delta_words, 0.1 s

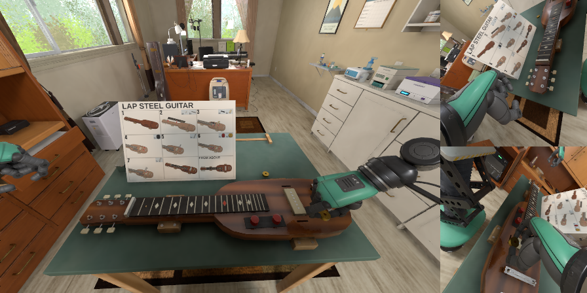R 257 371 181, 0 100 1, -100 0 -2, 10, tips 17 29 107, 18 63 107, 6 45 63, -10 43 56, -22 42 51. L -450 283 211, 0 100 0, -68 0 -73, 13, tips 17 -27 106, 17 -67 108, 6 -43 74, -10 -40 66, -21 -39 59. Base. Head 0 30. Camera 1286, 0 62 78, 100 0 0

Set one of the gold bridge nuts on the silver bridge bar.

R right 22 up 7 away 9 tipaway 0 close 10t501504497i501491496m500500500r500500500l500500500 L right 0 tipaway 0 open 1t500500500i500501499m500499499r500500500l500500500 B500500500
